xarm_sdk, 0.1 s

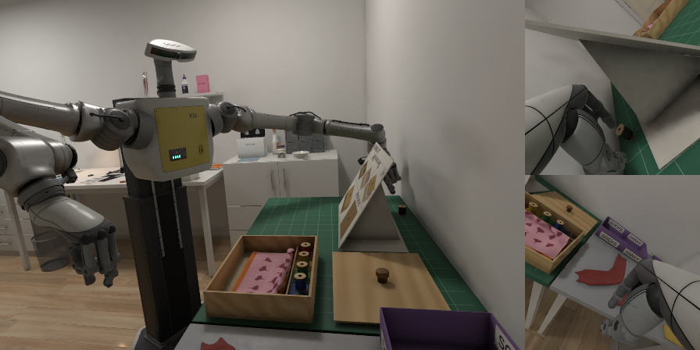R 517 -516 174, 0 0 -100, 94 34 0, 10, tips 16 32 134, 17 69 135, 7 47 80, -11 43 71. L 680 529 76, 39 -18 -90, -37 87 -34, 25, tips 14 -22 134, 17 -80 136, 7 -47 80, -11 -44 71. Base. Camera 1052 -712 430, -62 76 -21, 78 62 -8
right.set_servo_cartesian([516.6, -515.5, 173.7, -179.9, 0.1, 110.0])
right.set_gripper_position(81)
right.move_thumb(15.5, 32.1, 134.2)
right.move_index(16.7, 69.2, 135.3)
right.move_middle(7.0, 47.1, 79.9)
right.move_ring(-10.7, 43.5, 71.2)
left.set_servo_cartesian([680.3, 529.3, 75.6, -159.5, 15.7, -151.1])
left.set_gripper_position(206)
left.move_thumb(13.9, -21.9, 134.3)
left.move_index(16.6, -79.6, 135.5)
left.move_middle(6.8, -46.9, 80.1)
left.move_ring(-10.9, -43.7, 71.1)
base.move(0.0, 0.0, 0.0)

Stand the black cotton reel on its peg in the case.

right.set_servo_cartesian([516.7, -515.7, 174.0, -179.9, 0.1, 110.0])
right.set_gripper_position(83)
right.move_thumb(15.8, 32.1, 134.2)
right.move_index(16.6, 69.4, 135.2)
right.move_middle(6.8, 46.6, 79.5)
right.move_ring(-10.7, 43.5, 71.3)
left.set_servo_cartesian([698.2, 506.4, 75.5, -158.8, 15.8, -151.3])
left.set_gripper_position(209)
left.move_thumb(13.7, -22.1, 134.3)
left.move_index(16.5, -79.3, 135.5)
left.move_middle(6.6, -46.4, 79.6)
left.move_ring(-10.9, -44.0, 70.6)
base.move(0.1, 0.1, 0.0)
